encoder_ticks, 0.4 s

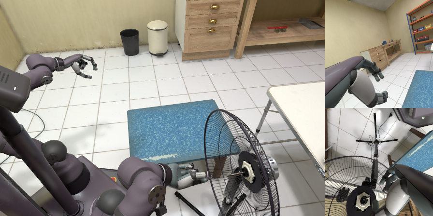R joints -20 -63 -11 126 120 -70 54, 263 -468 799, 70 -72 -2, 23 25 -94, 27, tips 15 12 122, 15 72 122, 6 35 80, -9 32 70, -22 32 63. L joints -25 -44 -11 133 -42 29 39, 427 300 794, 50 -30 -81, -87 -17 -47, 34, tips 15 -17 139, 24 -66 140, 6 -66 141, -9 -32 70, -22 -32 62. Torso joints 26. Camera -80 -558 1406, 57 45 -69, 61 -79 -2
1815,1330,1923,3481,3412,1247,2660,27,15,12,122,15,72,122,6,35,80,-9,32,70,-22,32,63,1759,1552,1926,3558,1569,2376,2488,34,15,-17,139,24,-66,140,6,-66,141,-9,-32,70,-22,-32,62,26

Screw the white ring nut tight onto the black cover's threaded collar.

1832,1325,1958,3494,3413,1213,2636,27,15,12,121,15,72,122,6,36,79,-9,32,70,-22,32,63,1759,1552,1925,3558,1569,2375,2488,34,15,-17,139,24,-66,140,6,-67,141,-9,-32,70,-22,-32,63,26
